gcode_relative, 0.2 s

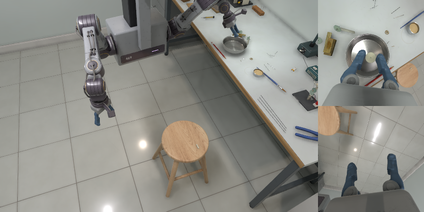R 434 -327 893, 3 1 -100, 50 -87 1, 72. L 162 566 889, 44 42 -79, 69 -72 0, 24. Base. Camera 1067 -378 1710, -56 27 -78, 42 91 1

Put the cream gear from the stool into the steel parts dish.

T2 G91 G1 X0.0 Y0.0 Z0.0 A0.0 B0.0 C0.0 S18.7
